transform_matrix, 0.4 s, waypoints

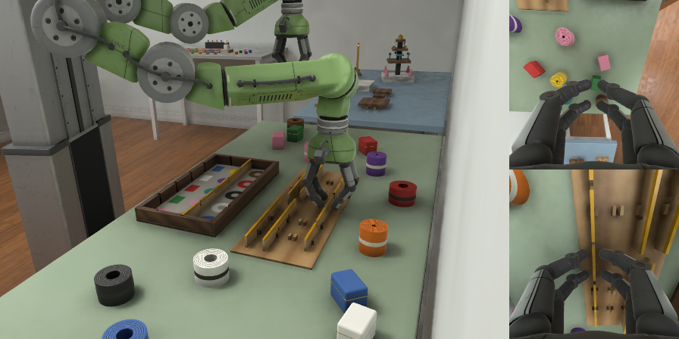R 511 -74 33, 0 0 -100, -97 26 0, 15, tips 19 -16 146, 18 15 146, -18 17 146, -18 -16 146. L 400 349 233, -1 0 -100, -97 24 1, 8, tips 18 12 146, 18 -12 146, -18 -12 147, -18 12 147. Base. Camera 495 -905 439, -16 91 -38, 99 15 -3
right matrix: -0.260 -0.966 -0.004 0.511 -0.966 0.260 0.003 -0.074 -0.001 0.005 -1.000 0.033; gripper: 0.015; thumb: 0.019 -0.016 0.146; index: 0.018 0.015 0.146; middle: -0.018 0.017 0.146; ring: -0.018 -0.016 0.146
left matrix: -0.244 -0.970 -0.006 0.400 -0.970 0.244 -0.002 0.349 0.003 0.005 -1.000 0.233; gripper: 0.008; thumb: 0.018 0.012 0.146; index: 0.018 -0.012 0.146; middle: -0.018 -0.012 0.147; ring: -0.018 0.012 0.147
base: 0.000 0.000 0.000

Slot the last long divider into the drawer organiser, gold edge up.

right matrix: -0.260 -0.966 -0.003 0.510 -0.966 0.260 0.004 -0.074 -0.003 0.004 -1.000 0.031; gripper: 0.003; thumb: 0.019 -0.010 0.146; index: 0.018 0.007 0.147; middle: -0.018 0.010 0.146; ring: -0.018 -0.010 0.146
left matrix: -0.244 -0.970 -0.006 0.400 -0.970 0.244 -0.002 0.350 0.004 0.006 -1.000 0.233; middle: -0.018 -0.012 0.146
